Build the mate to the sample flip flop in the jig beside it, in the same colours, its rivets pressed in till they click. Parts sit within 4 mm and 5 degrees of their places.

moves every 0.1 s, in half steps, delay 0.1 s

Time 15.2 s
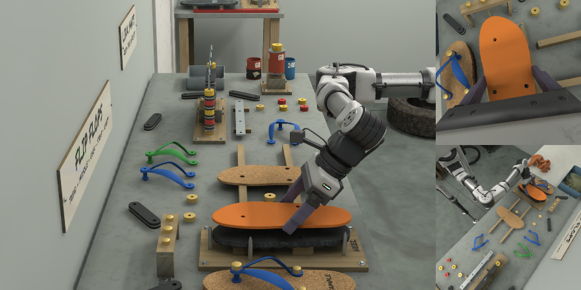C522 R533662544441580501502500600096e570623634

hold
R500500500
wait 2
R502510500
R502522500
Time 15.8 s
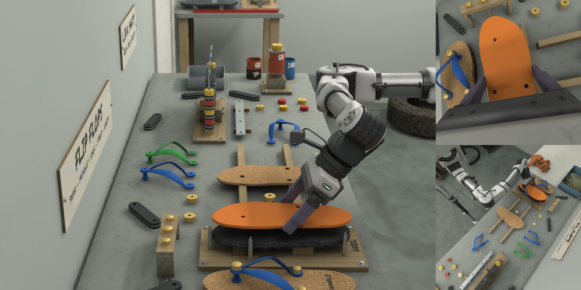C522 R533662544440580501502500600096e570623634

R502528500
R500524500
R500514500
R500506500
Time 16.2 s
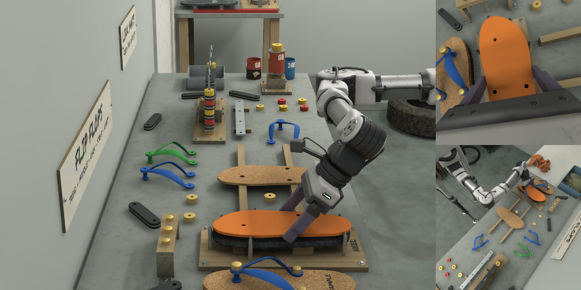C522 R534667544440580501502500600096e570625634

hold
hold
R500504500502500500514
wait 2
R498504500500500498500
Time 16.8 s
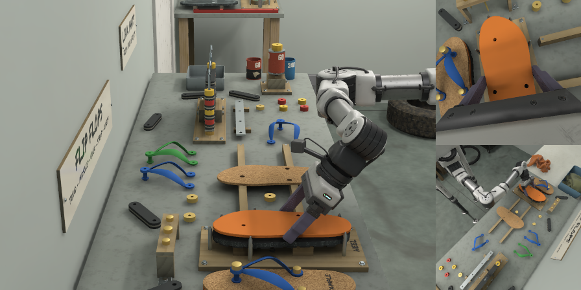C522 R534667544440580501502500600103e570625634

hold
R500500500
hold
hold
R500470500
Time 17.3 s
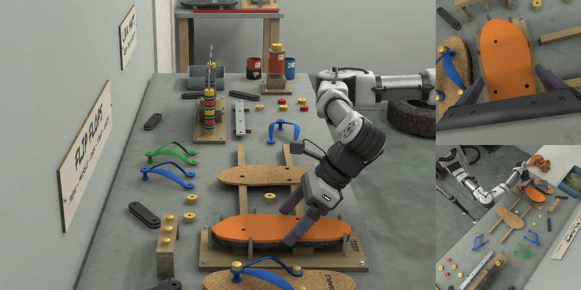C522 R534668544441580501502500600110e570625634

R500442508
R502440544
R503464586e515496580
R503486614e525506608
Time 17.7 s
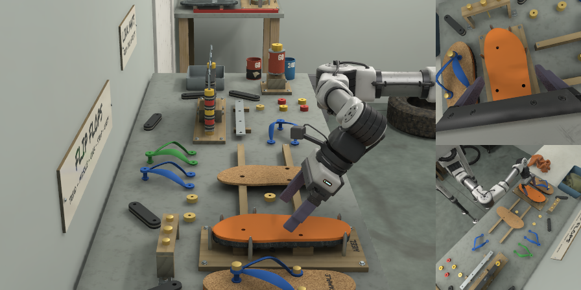C522 R534659547440580501502500600110e571621636

R503496620
R503500620
R503498620
R505500620
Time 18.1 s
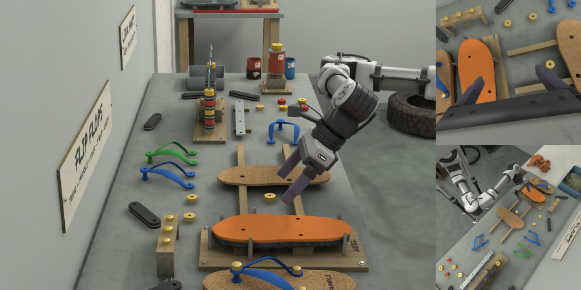C522 R534657571440580501502500600110e577623659

R505500622500502500500
R505500622
R505500622
R503502620
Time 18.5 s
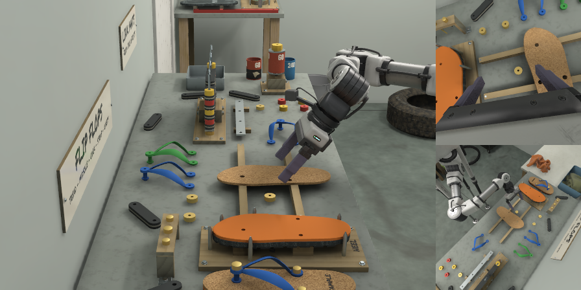C522 R536657595440580501502500600110e591625681

R503506612
R503522580
R502536546
R502530516
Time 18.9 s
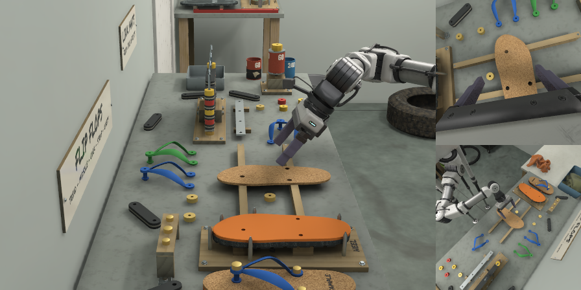C522 R536659617440580501502500600110e608628696

R500514506
hold
hold
hold
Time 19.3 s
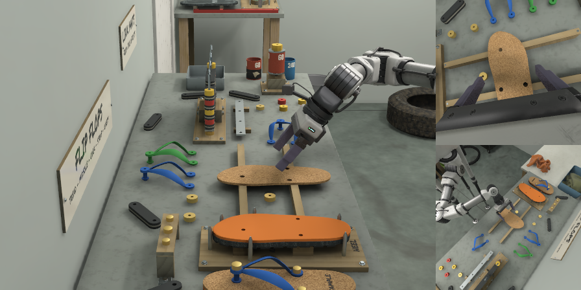C522 R537663619440580502502500600110e611630698

R500518502500498500500
R498536502500496498500
R498546502
R500544502
R500538502
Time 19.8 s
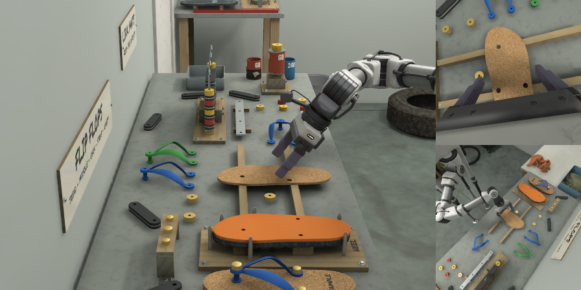C522 R536669619441581501501500600110e612633698

R500532500
R500522498
hold
hold
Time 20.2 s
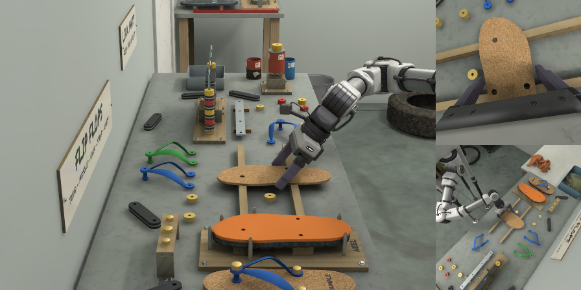C522 R536675619441581500501500600110e613637698

hold
R500500500500500500487
hold
hold
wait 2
